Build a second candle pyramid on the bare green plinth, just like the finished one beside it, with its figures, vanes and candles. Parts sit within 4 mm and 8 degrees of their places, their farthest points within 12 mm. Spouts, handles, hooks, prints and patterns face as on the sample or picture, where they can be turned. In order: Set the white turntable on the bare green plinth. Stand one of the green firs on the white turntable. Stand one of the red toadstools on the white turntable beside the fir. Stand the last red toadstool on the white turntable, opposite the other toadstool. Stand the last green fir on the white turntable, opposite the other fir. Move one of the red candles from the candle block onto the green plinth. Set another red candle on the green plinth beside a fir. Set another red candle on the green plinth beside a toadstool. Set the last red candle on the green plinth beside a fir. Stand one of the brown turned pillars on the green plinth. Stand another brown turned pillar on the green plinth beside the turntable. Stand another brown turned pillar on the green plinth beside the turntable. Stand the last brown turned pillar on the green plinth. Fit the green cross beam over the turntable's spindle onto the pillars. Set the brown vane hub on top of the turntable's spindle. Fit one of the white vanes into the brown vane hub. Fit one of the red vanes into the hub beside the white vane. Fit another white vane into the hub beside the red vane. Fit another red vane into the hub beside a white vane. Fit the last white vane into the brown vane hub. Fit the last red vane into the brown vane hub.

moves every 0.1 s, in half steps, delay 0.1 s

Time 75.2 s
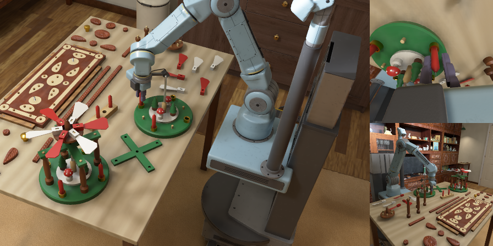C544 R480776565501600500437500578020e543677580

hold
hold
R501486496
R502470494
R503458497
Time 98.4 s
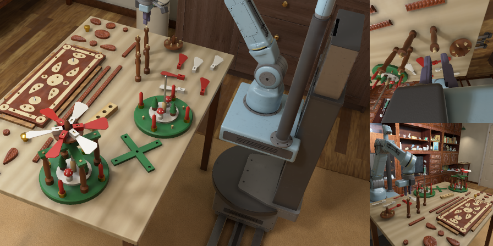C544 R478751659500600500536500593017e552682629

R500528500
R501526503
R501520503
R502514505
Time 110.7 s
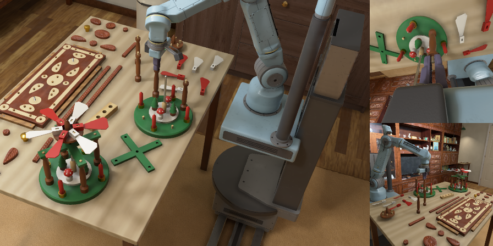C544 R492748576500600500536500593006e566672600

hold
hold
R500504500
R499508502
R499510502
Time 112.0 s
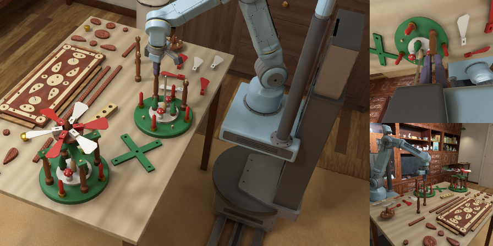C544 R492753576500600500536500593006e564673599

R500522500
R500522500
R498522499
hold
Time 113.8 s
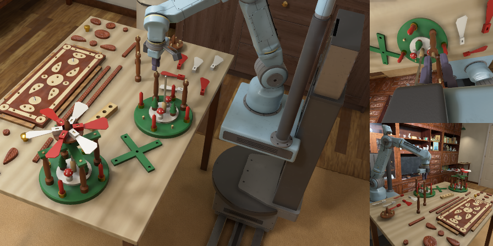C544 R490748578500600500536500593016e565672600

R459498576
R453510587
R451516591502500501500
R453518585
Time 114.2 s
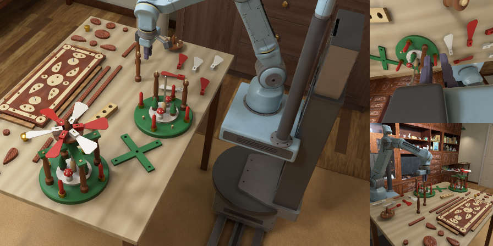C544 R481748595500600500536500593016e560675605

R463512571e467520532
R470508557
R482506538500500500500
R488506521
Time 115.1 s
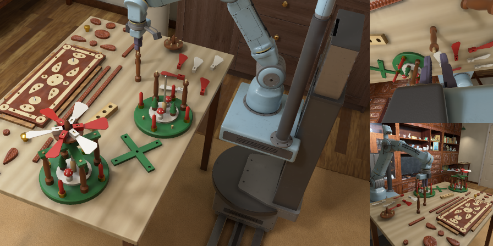C544 R472751611500600500536500593016e551680612

R501524498
R501530498
R500528500
R501520503
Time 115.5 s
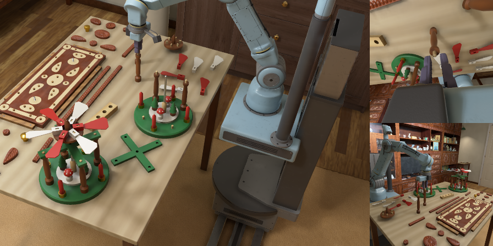C544 R472755611500600500536500593016e550680612

R502514505
hold
R499502502
hold
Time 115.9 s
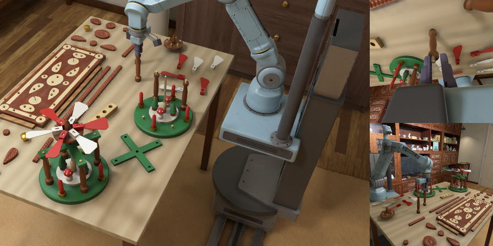C544 R473759612500600500536500593016e550681613

R500500500500500500484
hold
hold
hold
hold
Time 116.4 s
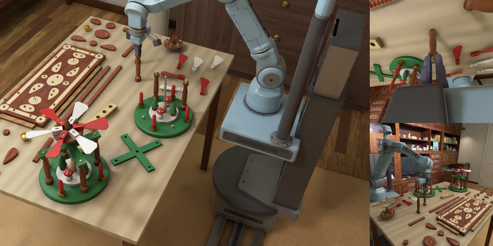C544 R473759612500600500536500593007e550681613

hold
hold
hold
R501488498
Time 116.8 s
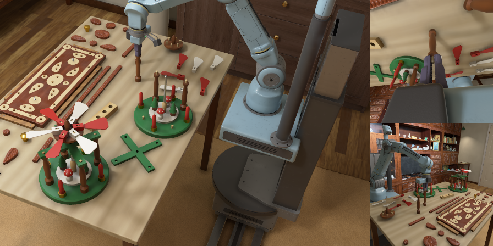C544 R473759612500600500536500593006e550681613

R500478494
R498470471
R492468446
R483470415
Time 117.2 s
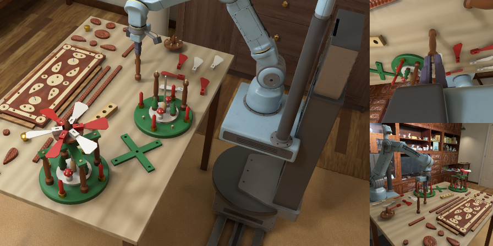C544 R473755609500600500536500593006e551680611

R475476395
R474482381
R477484378
R490486379
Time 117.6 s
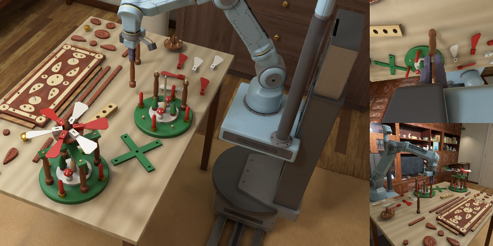C544 R468749588500600501536499593006e547683602

R507488383
R533488388
R551492402
R560498426
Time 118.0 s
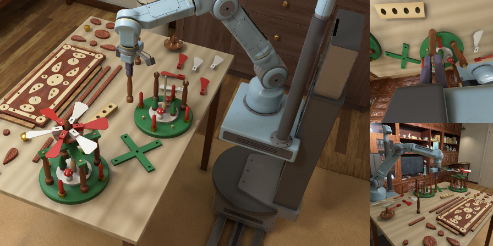C544 R469746562500600501536499593006e545686591

R556506446
R536514471
R519516488
R508510496
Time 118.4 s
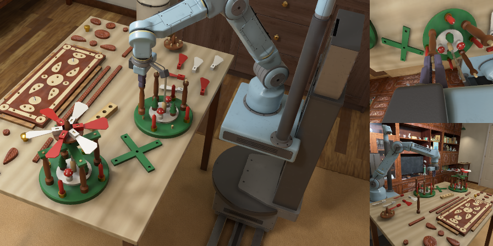C544 R481747550499600501536500593006e552682587

hold
hold
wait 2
R498502499
R498506499
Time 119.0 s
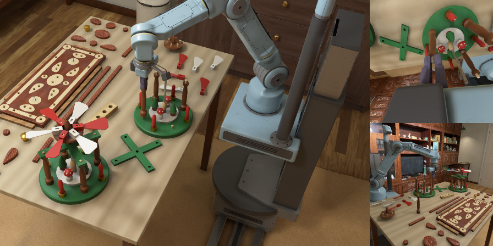C544 R482748549500600500536500593006e552681587

R499510502
R499510502
R500510500
R500512500
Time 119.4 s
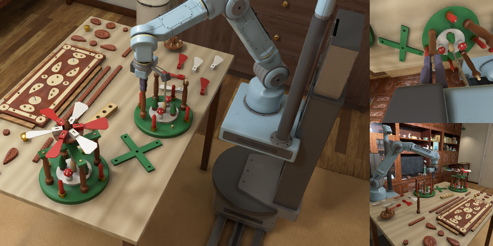C544 R481750549500600500536500593006e552682587

R500512500
R500516500
R500518500
R500520500
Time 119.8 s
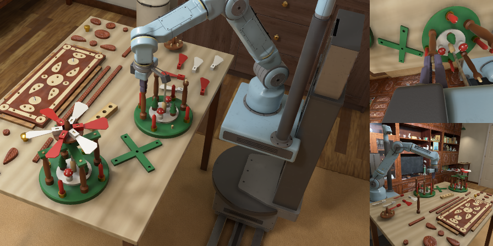C544 R481752549500600500536500593006e551682586

R498522499
R498524499
R500526500
R500526500
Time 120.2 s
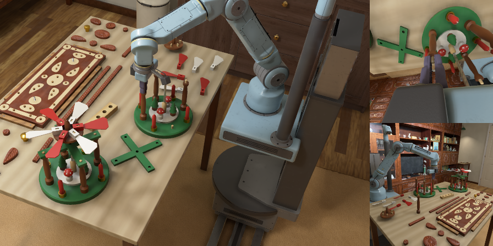C544 R481753549499600501536500593006e551682586

hold
hold
R498510499
R498502499500500500510
R500500500
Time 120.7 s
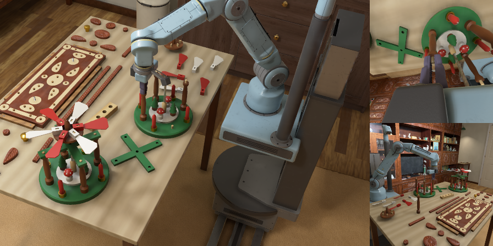C544 R481754549500600501536499593006e551682586

R500500500
hold
hold
hold
R499488497
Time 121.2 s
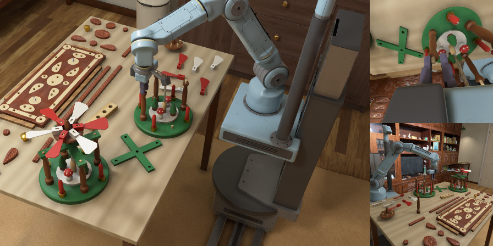C544 R481754549499600501536500593016e551682586

R497476497
R497470507
R497474526
R494478557
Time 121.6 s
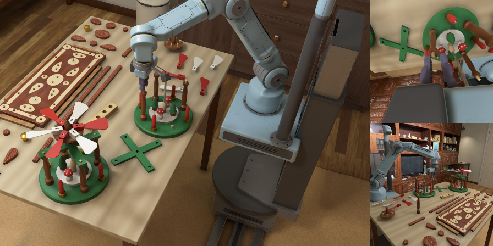C544 R481749550499600501536500593016e552682587

R489486586
R487492608
R485500620
R485504627
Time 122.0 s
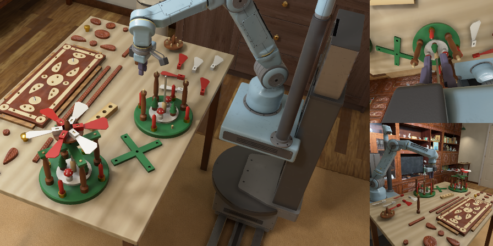C544 R479746570499600501536500593016e554679594

R485508627
R486510625
R485512627501500498500
R486510625
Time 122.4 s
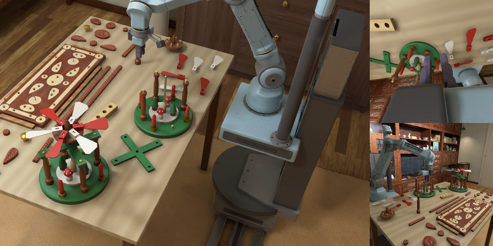C544 R475748598500600500536500593016e555678605

R483508626
R486504625
R486504617
R488502600
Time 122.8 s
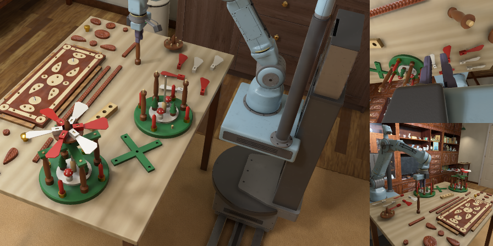C544 R472750625500600500536500593016e551680615

R490504579
R494506551
R495510530
R498506512
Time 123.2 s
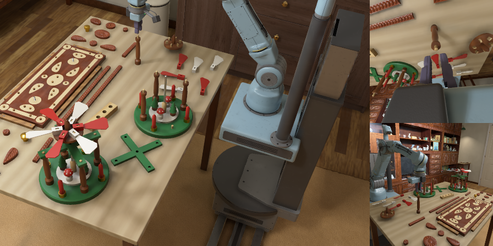C544 R470751640500600500536500593016e548683622

hold
hold
hold
R501512498
R501524496
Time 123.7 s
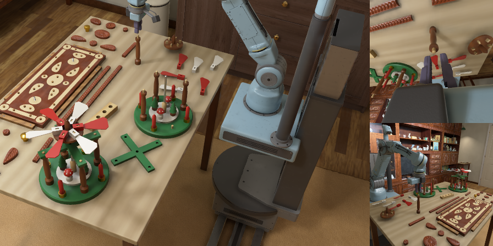C544 R470751641500600501536499593016e548684623

R501530498
R500526500
R501520503
R502514505
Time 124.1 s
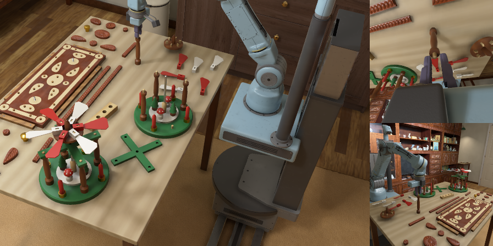C544 R470757641500600501536499593016e547684623

hold
hold
R500500500
R500500500500500500484
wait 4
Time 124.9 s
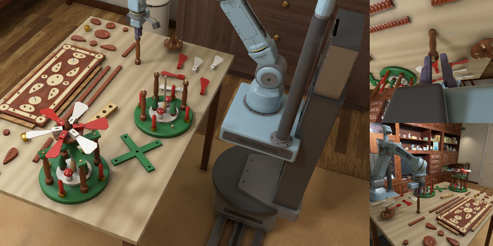C544 R471759641500600501536499593016e547684624

hold
hold
hold
hold
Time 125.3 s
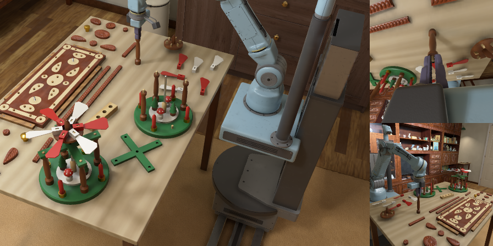C544 R471759641500600501536499593006e547684624

hold
hold
hold
R501488498
R500472494
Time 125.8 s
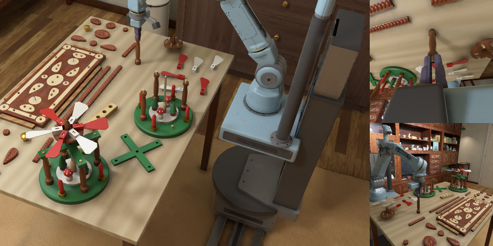C544 R471759641500600501536499593006e547684624

R501458475
R504452450
R507452419
R509454395
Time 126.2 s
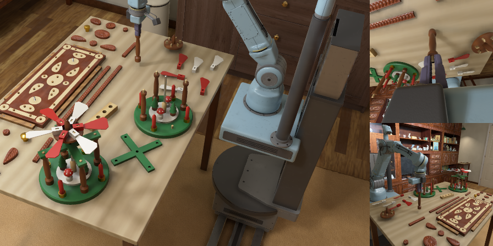C544 R471751636500600501536499593006e549682621

R512462383
R515466380
R517466378
R517464378
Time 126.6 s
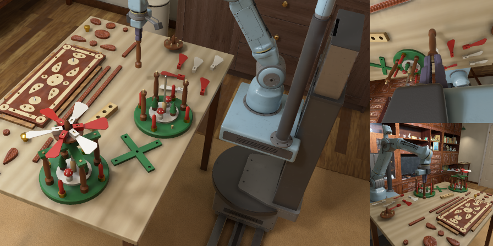C544 R473742611500600501536499593006e554678610

R521462382
R523464381
R529466383
R533470382
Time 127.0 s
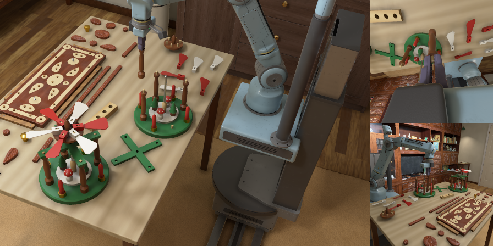C544 R478734585500600501536499593006e557676601

R543476384
R553486387
R567504395
R575522406
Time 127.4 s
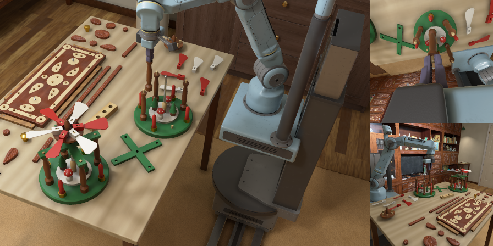C544 R487728559500600501536499593006e562675592

R578540422
R572558437
R554566458
R534564477
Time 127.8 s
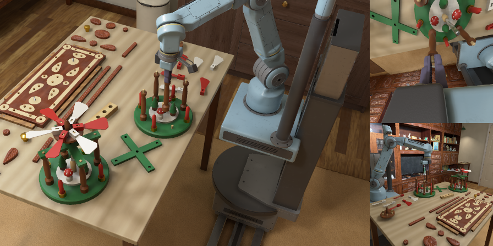C544 R504737542500600501536499593006e569672588

R517550489
R508532496
R502514501
hold
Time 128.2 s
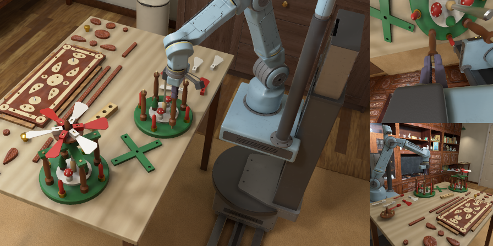C544 R509748538500600501536499593006e569673587

hold
R500500500
R499504502
R499510502
R499512502
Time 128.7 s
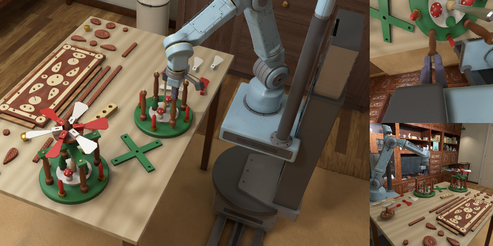C544 R509749539500600501536499593006e569673587

R500510500
R498510499
R498512499
R500514500
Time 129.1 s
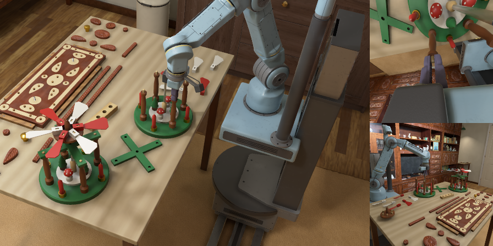C544 R509751539500600501536499593006e569673586

R500516500
R500518500
R500520500
R499522502
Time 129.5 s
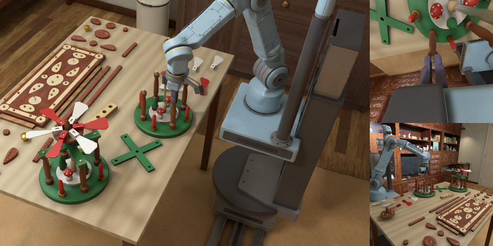C544 R508752539500600501536500593006e568673586

R499524502
R500522500
R498520499
hold
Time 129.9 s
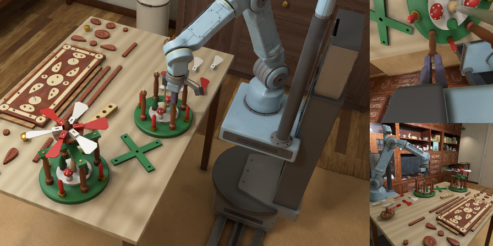C544 R509754539499600501536500593006e568673586

hold
R498510499
R498500499500500500510
R499498497
hold
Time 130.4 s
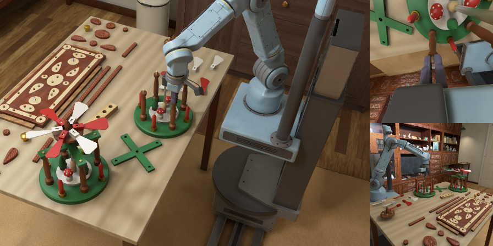C544 R508754539500600501536499593008e568673586

hold
hold
hold
R499488497
R498478495
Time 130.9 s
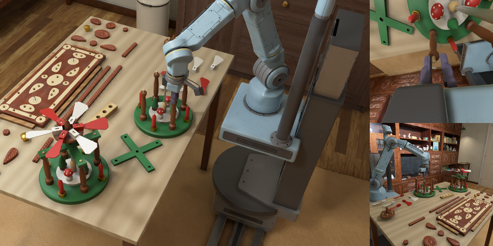C544 R508754538500600501536499593016e568673586

R493474491
R483476483500498500540
R464486465500492500540e461520485
R445502447500486500540e438536471
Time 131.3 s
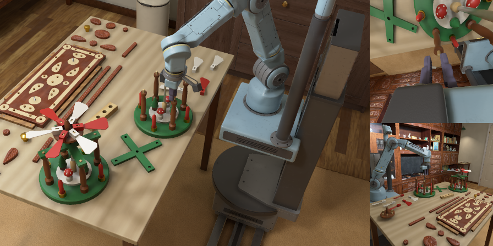C544 R506748535499600501535500594020e567674585

R433528434498482499539
R433550428500480500500
R432564425500484500500
R437572428500492500500
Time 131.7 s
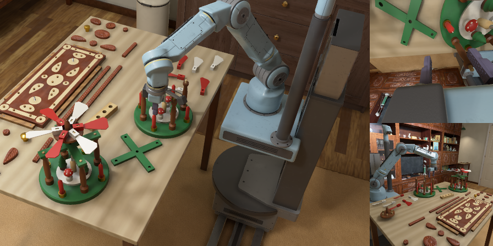C544 R491755521500600501522499598064e552685576

R442576432
R446580437499498502500
R462576454
R476566472
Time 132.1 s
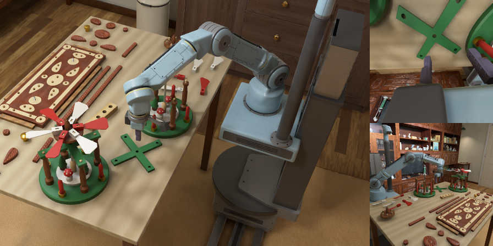C544 R479772507500600501519499598064e539703562

R488548487
R496532494
R501512498
hold
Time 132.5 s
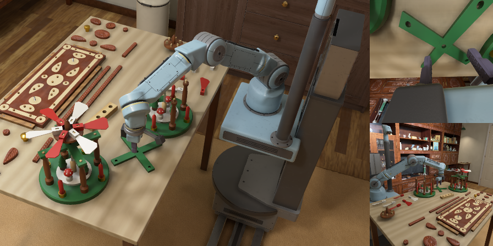C544 R477781504500600501519500598064e535711558

hold
hold
R501516503
R501534503
R500540500
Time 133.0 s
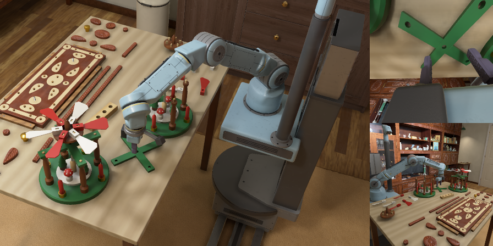C544 R477782504499600501519500598064e535711558

R500536500
R501526503
R500518506
R500510504
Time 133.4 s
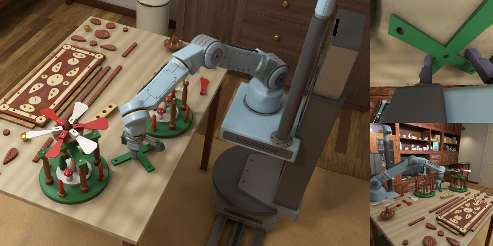C544 R477790504499600500519500598064e533714558

hold
hold
R500498500500500500460
R500500500500500500460
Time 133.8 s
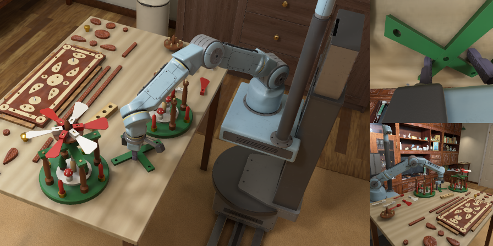C544 R477791505499600501519500598064e533714558

R500500500500500500460
R500500500500500500460
R500500500500500500490
R500500500500500500490
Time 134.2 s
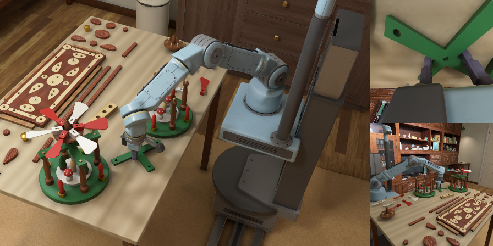C544 R477791505500600501519500598051e533714558

R500500500500500500490
hold
hold
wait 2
R500486500
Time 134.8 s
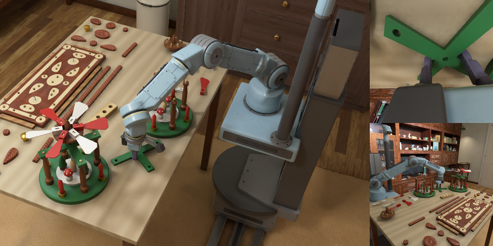C544 R477791505500600501519500598051e533714558

R503470499
R511444500500502500500
R522422499
R537404503500504500500
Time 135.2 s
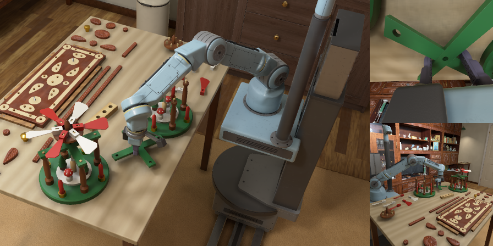C544 R479782505499600500520500598051e535710559

R550394510501506498500
R551388523501508498500
R544390538500508500500
R532394557500508500500
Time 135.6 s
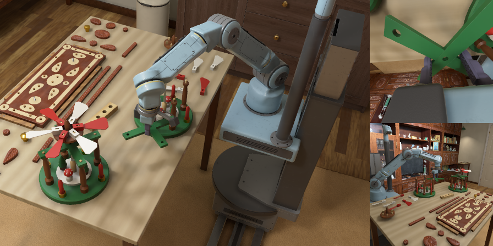C544 R489759508500600500525500597051e545696563

R521400574502510501500
R514416588503510499500
R513430603501508498500
R515454614500508500500
